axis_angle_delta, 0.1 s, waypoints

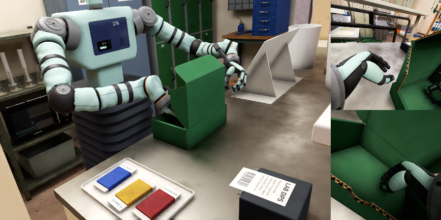R 464 -21 14, 6 21 -98, 100 1 6, 2, tips 13 33 103, 17 51 105, 4 46 103. L 544 159 138, 0 -79 -62, -100 -1 2, 19, tips 12 -24 104, 18 -55 105, 3 -55 105. Base. Camera 1008 -653 456, -65 65 -39, 73 68 -9

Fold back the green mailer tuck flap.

right position: -0.1 -0.1 -0.9; rotation: 0.27 0.95 -0.13 0.5; gripper: 2.5; thumb: -0.1 -1.5 0.4; index: 0.0 0.0 0.0; middle: -0.1 1.4 0.7
left position: -0.6 -0.7 -0.1; rotation: 0.01 1.00 -0.09 0.1; gripper: 2.6; thumb: 0.1 0.5 0.0; index: 0.0 -0.4 0.0; middle: 0.0 -0.4 0.0
base: 0.0 0.0 0.0
